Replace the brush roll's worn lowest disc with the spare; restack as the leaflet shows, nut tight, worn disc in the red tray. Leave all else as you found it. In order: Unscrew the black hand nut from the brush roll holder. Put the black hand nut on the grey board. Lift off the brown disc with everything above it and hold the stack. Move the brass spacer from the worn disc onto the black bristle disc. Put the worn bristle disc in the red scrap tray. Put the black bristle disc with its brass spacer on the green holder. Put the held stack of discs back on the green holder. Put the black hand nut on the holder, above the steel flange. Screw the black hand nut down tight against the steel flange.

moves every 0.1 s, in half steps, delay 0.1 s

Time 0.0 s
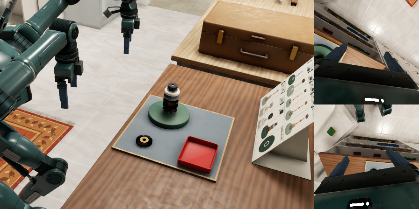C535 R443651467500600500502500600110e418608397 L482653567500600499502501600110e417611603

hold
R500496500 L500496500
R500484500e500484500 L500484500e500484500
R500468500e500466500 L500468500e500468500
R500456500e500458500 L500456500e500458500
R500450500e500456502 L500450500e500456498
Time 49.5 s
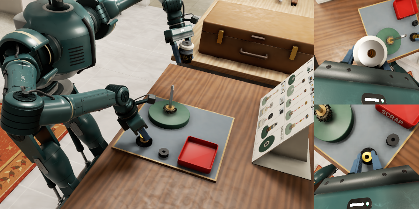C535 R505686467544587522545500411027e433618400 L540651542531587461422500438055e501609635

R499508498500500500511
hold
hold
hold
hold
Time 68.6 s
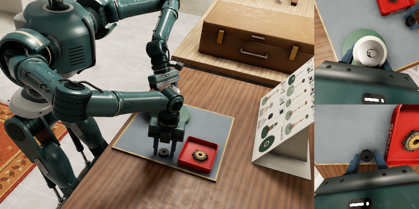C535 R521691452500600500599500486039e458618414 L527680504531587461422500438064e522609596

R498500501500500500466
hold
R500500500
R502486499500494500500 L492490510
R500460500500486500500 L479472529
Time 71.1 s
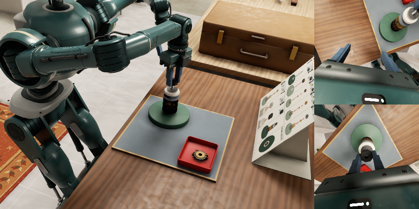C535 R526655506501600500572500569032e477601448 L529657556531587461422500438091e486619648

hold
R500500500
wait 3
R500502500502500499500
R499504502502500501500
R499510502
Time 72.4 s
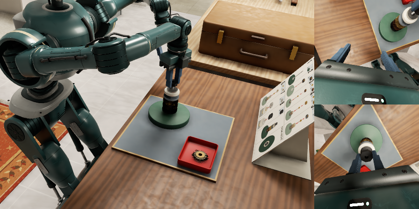C535 R526656506501600501574499567032e478602447 L528657556531587461422500438091e486619648

R499524498501606504500
R499508502501610502500
R499506502501610502500
R499506502501608502500
R499506502501608502500
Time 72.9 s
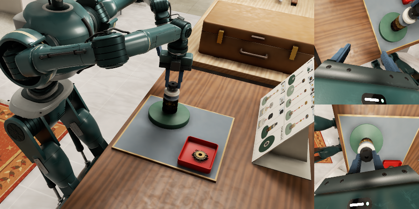C535 R526659506501600500598499480032e477598449 L529657556531587461422500438091e487619648

R499506502502610501500e494480508
R499506502502610501500
R501506502502610501500
R501506502502610501500
R501506502502608501500
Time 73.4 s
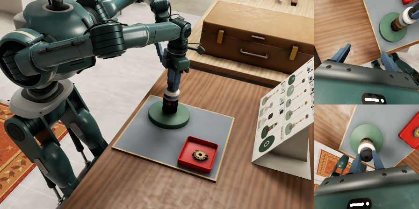C535 R526659506501600500542499409032e475592451 L529657556531587461422500438091e487619648

R501506502502608501500e491476513
R501506502502610501500
R501506502502610501500
R501506502502610501500
R501506502502610499500
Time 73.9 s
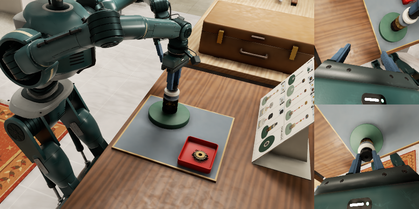C535 R526659506500600499436499423032e473586456 L529657556531587461422500438091e487619648

R501506502502610499500
R501506502502610499500e486474525
R501506502502606499500
R499506502502590499500
R499504502502570499500
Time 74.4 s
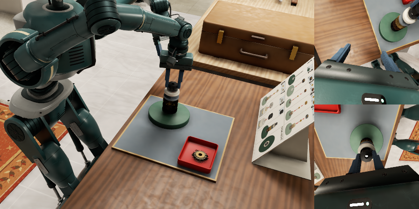C535 R526659506500600499400500506032e470580462 L529657556531587461422500438091e487619648

R499504502502540499500
R499504502502514499500
hold
hold
R499504502502500499511
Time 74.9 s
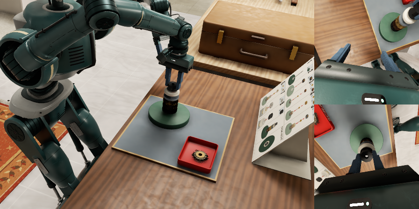C535 R526659506500600500412500547032e469578464 L529657556531587461422500438091e487619648

hold
hold
hold
R500500500500476500500
R500500500500432500500
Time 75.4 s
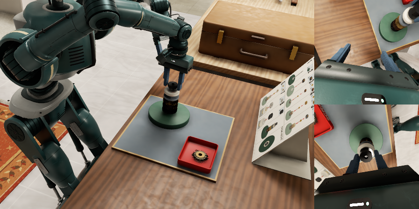C535 R526659506500600500411500545043e469578464 L529657556531587461422500438091e487619648

R500500500499402498500
R501500498499394498500
R500500500500392500500
R500500500500392500500
R500500500500392500500
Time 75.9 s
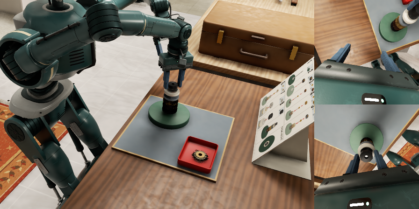C535 R526659506500600500407500464043e472583458 L529657556531587461422500438091e487619648

R500500500500392500500
R500500500499392498500e506518486
R500500500499392498500
R500500500500392500500
R502500499500392500500
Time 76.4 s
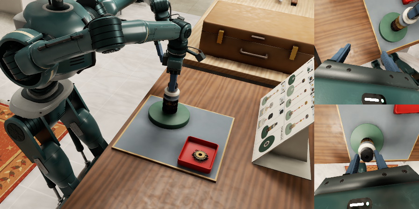C535 R526659506500600500494500400043e474590453 L529657556531587461422500438091e487619648

R502500499502392499500
R500500500500392500500
R500500500499392498500e504514493
R500498500500392500500
R498500501500392500500
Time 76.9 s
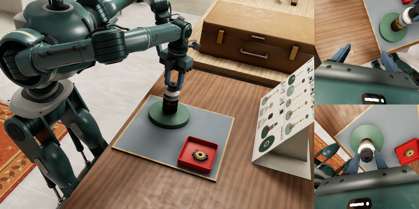C535 R527659506500600500583500444043e476596450 L529657556531587461422500438091e487619648

R500500500500392500500
R500500500500392500500
R500500500500392500500
R500500500500392500500e501510496
R500498500502392499500
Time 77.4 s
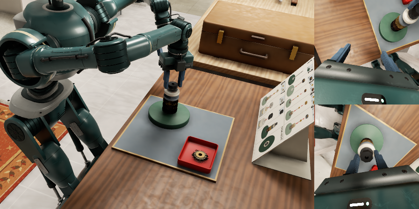C535 R526659506500600500590500543043e478602448 L529657556531587461422500438091e487619648

R500498500500392500500
R500500500499392498500
R500500500499392498500
R500500500500392500500
R500500500500412500500
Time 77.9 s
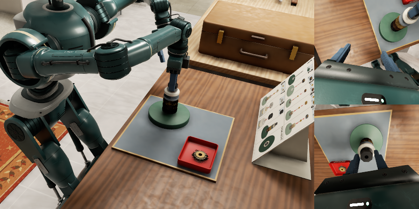C535 R526658506500600501519499598043e479605447 L529657556531587461422500438091e487619648

R500500500500444500500
R500500500500472500500
hold
hold
R500500500500500500460
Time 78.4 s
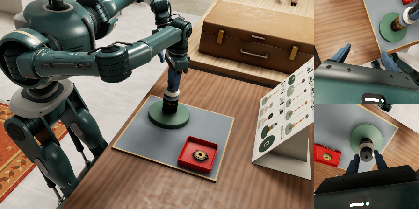C535 R526658506500600501471499596043e479608447 L529657556531587461422500438091e487619648

R500500500500500500460
R500500500500500500460
R500500500500500500467
R500500500500508500500
R500500500500546500500e499490502
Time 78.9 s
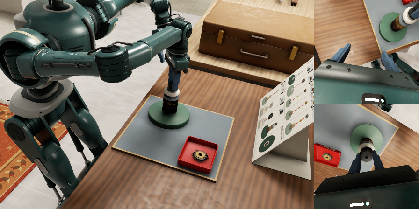C535 R526658506500600501472499596033e479608447 L529657556531587461422500438091e487619648

R500500500500588500500
R500500500500604500500
R500500500500608500500
R500500500501608502500e495480504
R500500500501608502500
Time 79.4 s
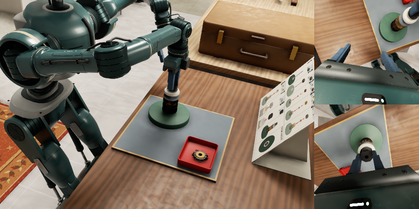C535 R526658506500600500554499584032e478605447 L529657556531587461422500438091e487619648

R500500500501608502500
R500500500501608502500
R500500500501610502500
R500500500501608502500
R500500500502608501500e496480507
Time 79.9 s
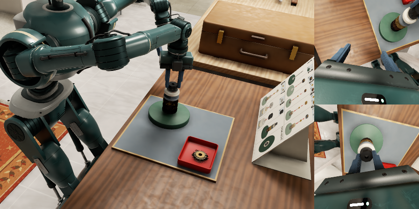C535 R526659506501600500600499496032e477600448 L529657556531587461422500438091e487619648

R500500500502608501500
R500500500502608501500
R500500500502608501500
R500500500502610501500
R500500500502608501500
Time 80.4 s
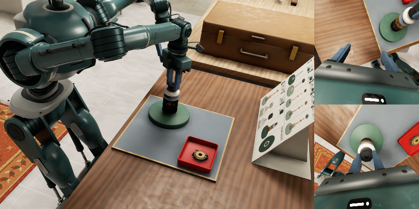C535 R526659506500600500548499412032e476594450 L529657556531587461422500438091e487619648

R500500500502608501500e491474513
R500500500502608501500
R500500500502608501500
R500500500502608499500
R500500500502608499500
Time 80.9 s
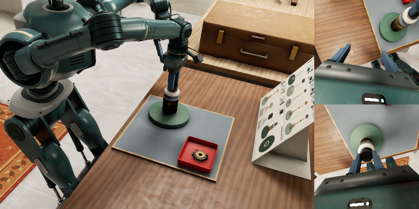C535 R526659506500600500448500414032e473588454 L529657556531587461422500438091e487619648

R500500500502608499500
R500500500502610499500
R500500500502608499500
R500500500502608499500e486474525
R500500500502602499500
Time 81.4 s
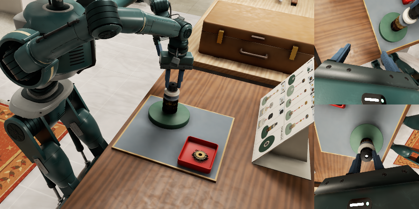C535 R526659506500600500400500501032e471582459 L529657556531587461422500438091e487619648

R500500500502574499500
R500500500502542499511
R500500500502518499500
hold
hold
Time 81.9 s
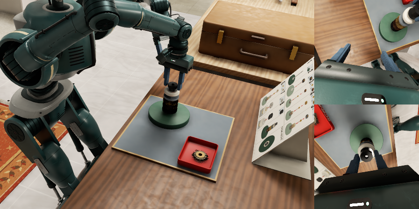C535 R526659506500600500412500548043e469578463 L529657556531587461422500438091e487619648

hold
hold
R500500500500454500500
R500500500500406500500
R500500500499392498500
R500500500499394498500
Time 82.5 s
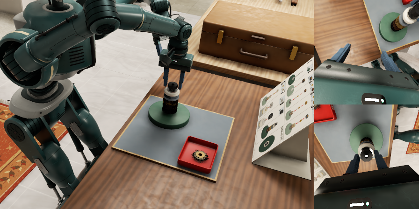C535 R526659506500600501401500514043e470581460 L529657556531587461422500438091e487619648

R500500500500394500500
R500502500499392498500
R500502500499392498500
R500500500500392500500e509520487
R502500499500392500500
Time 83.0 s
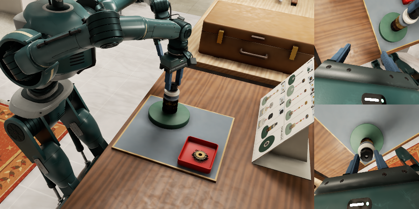C535 R526659506500600501437501423043e473588454 L529657556531587461422500438091e487619648

R500500500499392498500
R500500500499392498500
R500500500500392500500
R500500500500392500500
R500500500499392498500e504514493
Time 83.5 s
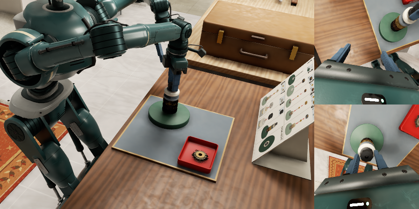C535 R526659506500600500535500406043e475594451 L529657556531587461422500438091e487619648

R500500500499392498500
R500500500500392500500
R500502500500392500500
R500500500500392500500
R500500500500392500500
